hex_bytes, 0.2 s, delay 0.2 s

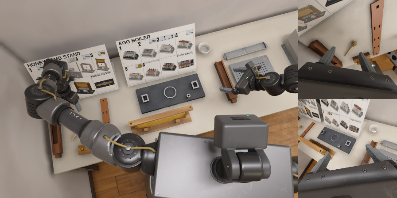R 325 997 430, -55 72 42, 60 0 80, 110. L -456 1160 359, 4 94 -33, 89 -18 -41, 72. Base. Camera 1284, -4 95 32, 100 5 0

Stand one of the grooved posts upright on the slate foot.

80080080080080080000067F69C8F787277350E587800800800
